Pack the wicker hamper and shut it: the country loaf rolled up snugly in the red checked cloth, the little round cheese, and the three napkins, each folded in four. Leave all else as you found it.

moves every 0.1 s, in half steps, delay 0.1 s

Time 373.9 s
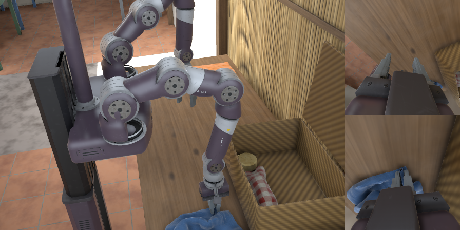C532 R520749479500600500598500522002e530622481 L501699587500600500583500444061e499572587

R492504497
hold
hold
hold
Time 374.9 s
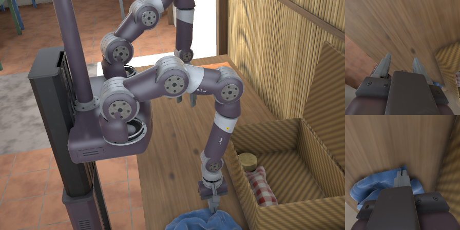C532 R519746479500600500598500522002e530620481 L501699587500600500583500444061e499572587

R494440505
R494436505
R494438505
R493444507
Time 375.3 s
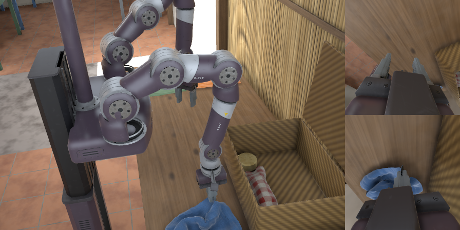C532 R518732481501600500598499522002e528605483 L501699587500600500583500444061e499572587

R492446509
R489446512
R489446516
R487446518
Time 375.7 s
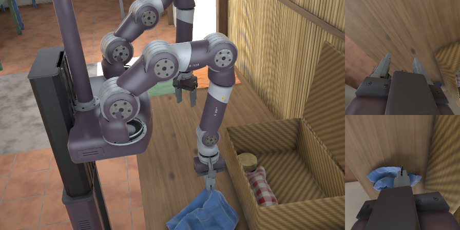C532 R517720483501600500598499522002e524593486 L501699587500600500583500444061e499572587

R486444520
R486444520
R487444523
R487446523
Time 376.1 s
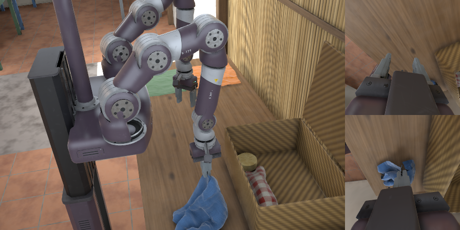C532 R514710487501600500598500522002e519584488 L501699587500600500583500444061e499572587

R486446524
R486446524
R487448523
R490450522
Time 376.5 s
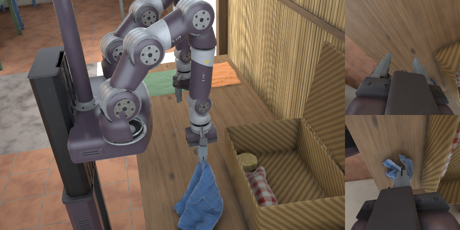C532 R511696493501600500598499522002e508569492 L501699587500600500583500444061e499572587

R493448524
R492444526503500499500
R491442530504500498500
R492440533505500496500
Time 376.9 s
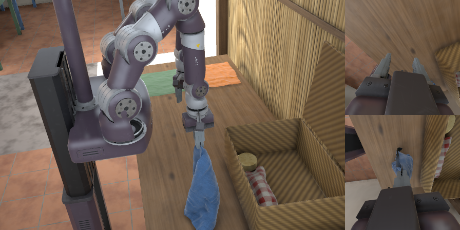C532 R510685499502600501598498522002e497559492 L501699587500600500583500444061e499572587

R491438535505500496500e431458484 Le501500498
R492436536506500495500
R492436536507500493500
R492440536507500493500
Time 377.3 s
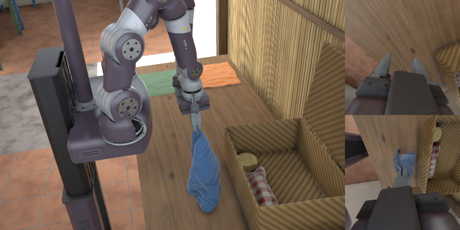C532 R508673506506600505597494522002e486552489 L501699587500600500583500444061e499572587

R492442536506500495500
R493444534506500495500
R493450531507500493500
R492456526507500493500
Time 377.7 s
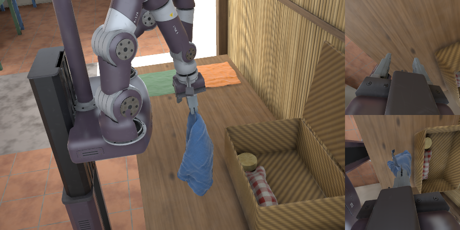C532 R507660515512599510597486521002e472544483 L501699587500600500583500444061e499572587

R492462522506500495500
R495468518505498496500
R497478515504498498500
R497486508503500499500
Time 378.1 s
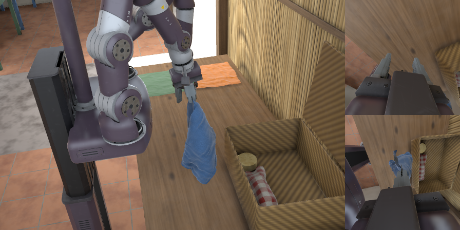C532 R506653519515598514596483521002e467543479 L501699587500600500583500444061e499572587

R498494503
hold
hold
hold
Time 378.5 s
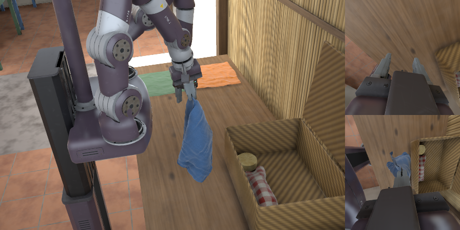C532 R506652520515598514596483521002e466542479 L501699587500600500583500444061e499572587

hold
hold
R498498496
hold
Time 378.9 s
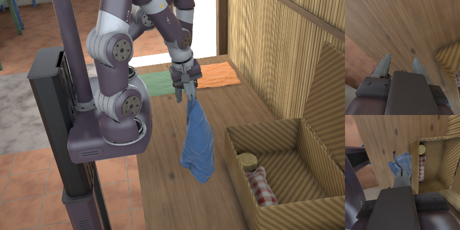C532 R506652519515598514596483521002e466542479 L501699587500600500583500444061e499572587

hold
R497500498
hold
hold
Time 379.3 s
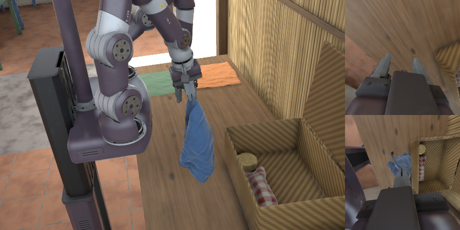C532 R506652519515598514596483521002e466542479 L501699587500600500583500444061e499572587

hold
hold
hold
hold
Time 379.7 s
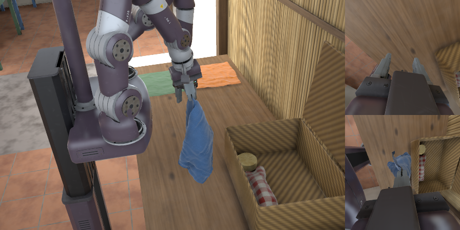C532 R506652519515598514596483521002e466542479 L501699587500600500583500444061e499572587

hold
hold
hold
hold
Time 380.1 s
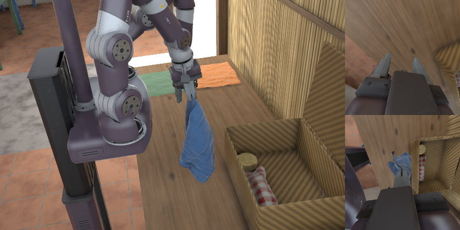C532 R506652519515598514596483521002e466542479 L501699587500600500583500444061e499572587

hold
hold
hold
hold
hold
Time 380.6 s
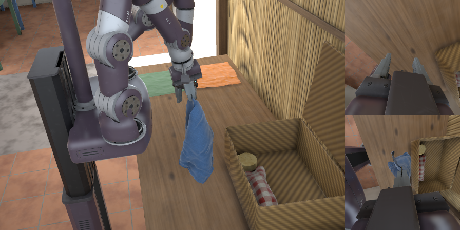C532 R506652519515598514596483521002e466542479 L501699587500600500583500444061e499572587

hold
hold
L496498495498498499500
L496500492497496498497
L495502489492492497500
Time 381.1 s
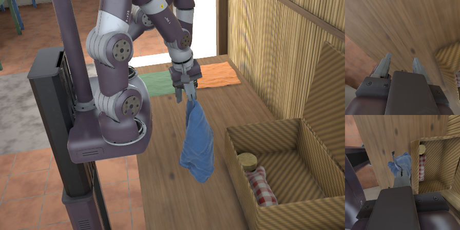C532 R506652519515598514596483521002e466542479 L501699587501600499583499444061e499572587

L494502484488488496500
L492502480486486495500
L491504474483484493497
L492504470480482494500
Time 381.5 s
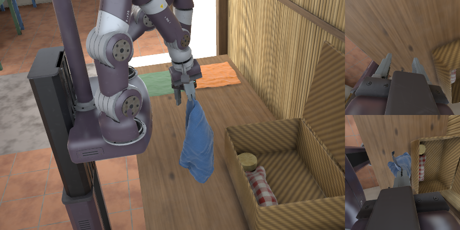C532 R506652519515598514596483521002e466542479 L500699584503600492587493451058e498573589

L490504469477480494500
L491504467477480494500
L492504465477478494497
L492506465476480496500
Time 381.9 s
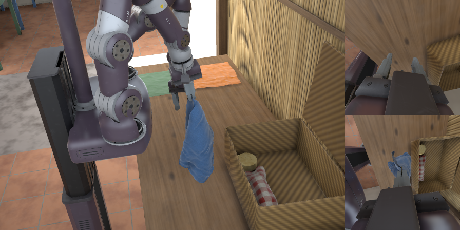C532 R506652519515598514596483521002e466542479 L499701577511596475593481468052e498577596

L494506467476482496500
L496504471479482495500
L496504471481484496497
L496504471481486499500
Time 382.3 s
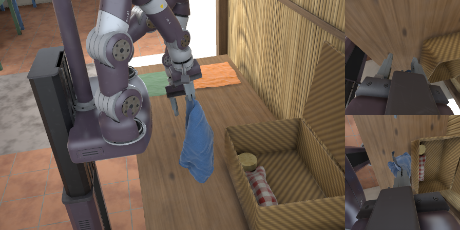C532 R506652519515598514596483521002e466542479 L498702571518591463595475483052e499582600

L499504473480490501500
L500506471479490502500
L500506468478490507500
L498506467475490507500
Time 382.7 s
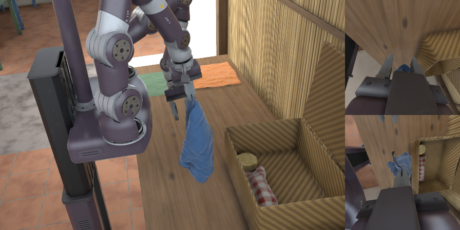C532 R506652519515598514596483521002e466542479 L498704564521584450597474497049e500589604

L499508466474492509497
Re500498500 L499508466472492509500e501538506
L499506466470492511500
L498506467472492512500
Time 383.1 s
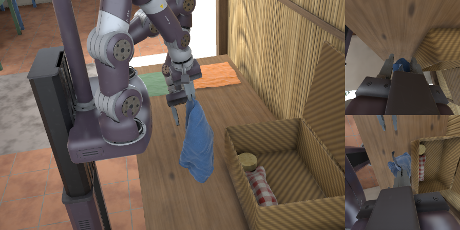C532 R506652519515598514596483521002e466542479 L499706557519574435598482508046e501597605

L500506468473492511500
L499506470476494510500
L499504473478494511500
L502504477480494508500
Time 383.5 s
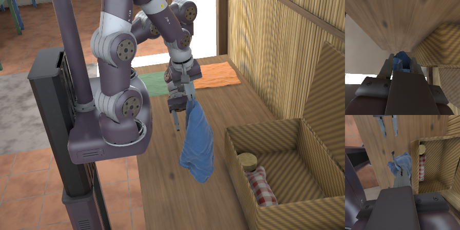C532 R506652519515598514596483521002e466542479 L499707551517563424599491514046e503604606

L501502481484496506500
L497500486489498505500
L498500492493498503500
hold
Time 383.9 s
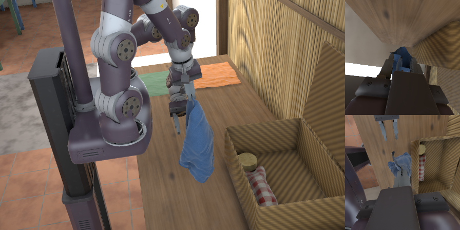C532 R506652519515598514596483521002e466542479 L499708547516554417598499518046e504611606

hold
L499498497500500500500
hold
hold
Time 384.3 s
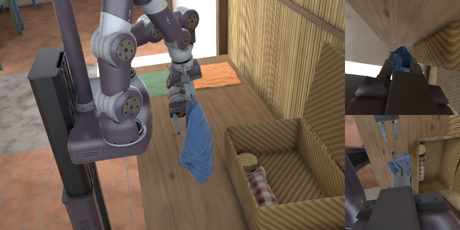C532 R506652519515598514596483521002e466542479 L499708547516553417598500518046e504611606

hold
hold
hold
L498498496
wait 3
L499498494
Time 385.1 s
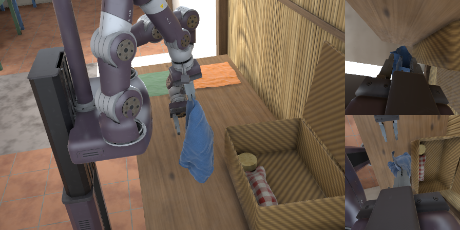C532 R506652519515598514596483521002e466542479 L499708547516553417598500518046e505611606

L498498492
L500498486
L500498478
L499496473
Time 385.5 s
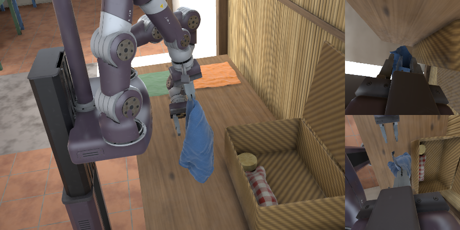C532 R506652519515598514596483521002e466542479 L500708544516553417598500518046e506611603

L499496470
L501496467
L502496465
L502496465
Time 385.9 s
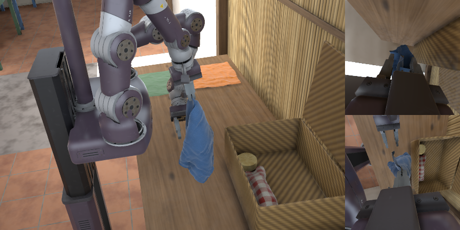C532 R506652519515598514596483521002e466542479 L500707537516553417598500518046e510612596

L502496465
L501496467
L500496468
L501496474
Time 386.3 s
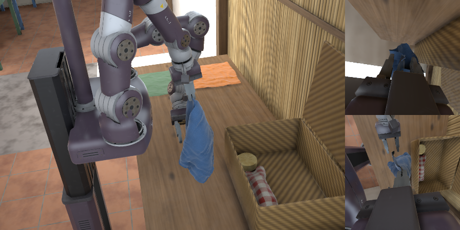C532 R506652519515598514596483521002e466542479 L501707530516553417598500518046e514612587

L500496478
L500496483
L500498490
L499498494
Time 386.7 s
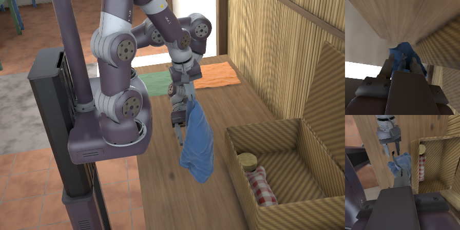C532 R506652519515598514596483521002e466542479 L502707526516553417598500518046e516612582

hold
hold
hold
L497498501500500500488
hold
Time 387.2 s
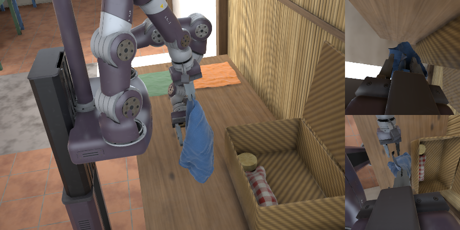C532 R506652519515598514596483521002e466542479 L502706526516553417598500518034e516612582

hold
hold
L498500499500500500488
hold
hold
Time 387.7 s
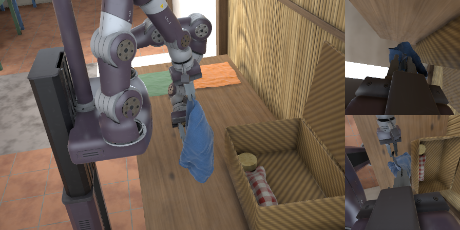C532 R506652519515598514596483521002e466542479 L502707526516553417598500518022e516612582

hold
L497498498500500500489
hold
hold
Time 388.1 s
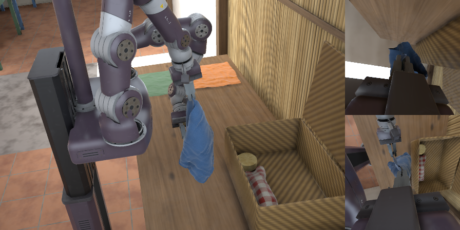C532 R506652519515598514596483521002e466542479 L502707526516553417598500518011e516612582

hold
L498498499500500500495
L498498499500500500495
L498498499500500500495
hold
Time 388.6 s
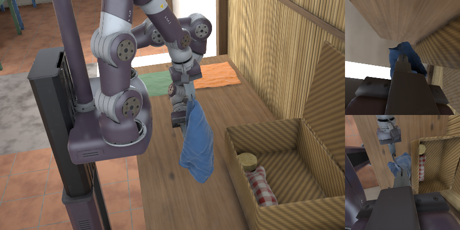C532 R506652519515598514596483521002e466542479 L502706526516553416598500518002e516612582

hold
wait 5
R497498498500502500500 L497498505503500502500
R498500496500504500500 L496496512507502505500
R499502494502508501500 L496490519510502510500
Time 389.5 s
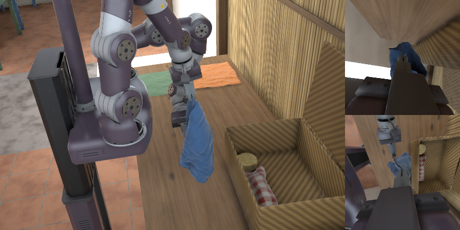C532 R506652519515598514596483520002e466542479 L502706527515554417598501518002e515610583

R498506492502514501500 L495486525513502514500
R498508492501516503500 L492484533517504517500
R498508492501518503500e504506501 L491484538520504516500
R500508490501520503500e503506499 L493482541520504516500
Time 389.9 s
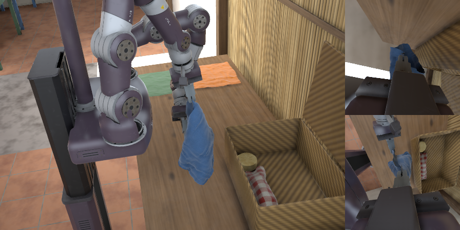C532 R507654518514598513598485510002e467543480 L501704534507564423598510517002e513599584

R500508490502520504500e503508499 L492480540519504515500e487466501
R498508492502520504500e506506502 L491480538518504513500e487452505
R498510492501520503500e507504505 L490484532516502509500
R497510493501516503500e507506505 L492484529512500504500
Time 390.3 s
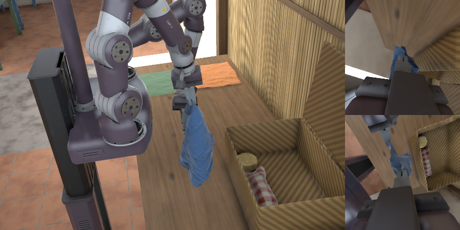C532 R507656516513598512599487496002e468544480 L499700541499573431597517517002e510590586

R499510494501514503500e508504506 L495484525508498498500
R498510496501514503500e510504507 L496486524509498494500
R498510496501516503500e510504507 L496486524511498491500
R498510496501514503500e512504508 L494486523515496489500
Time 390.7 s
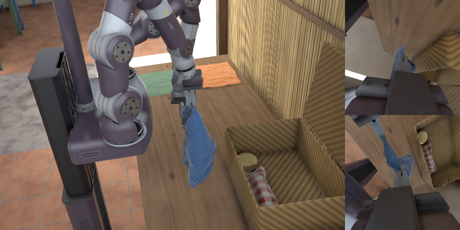C532 R507659515512599511598490483002e470545482 L499697548502579438597513519002e505582588

R499512497501514503500e512506508 L495488521516494487500
R499512497501514503500e510508507 L495488521516496487500
R499512494501514503500 L496486519517496485500
R501512496501514503500 L496486519519494484500
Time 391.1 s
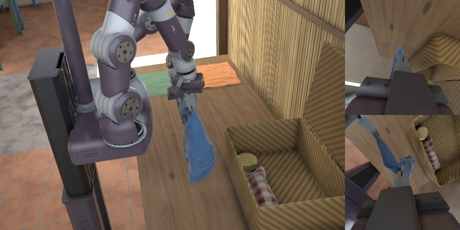C532 R507662515511599510596492474002e472546483 L498695553510584447597503524002e501578589

R499512497499514502500 L495488521519494484500
R499512497499514502500 L496488519517496485500
R499512497501516503500 L497488518517496485500
R499514497501516503500 L496488517519496486500
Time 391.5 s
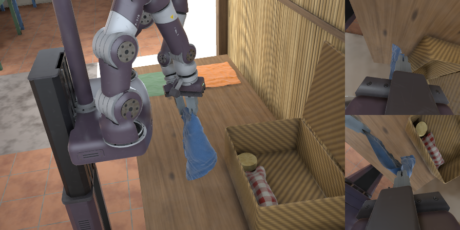C532 R508665514510599508593494463002e475548486 L497692558524589460595487527002e495572587

R499514497501516503500 L496486517518496488500
R498514499501516503500 L499486516517498490500
R500514500501518503500 L500488514517498493500
R500516500501520503500 L500488514521498495500
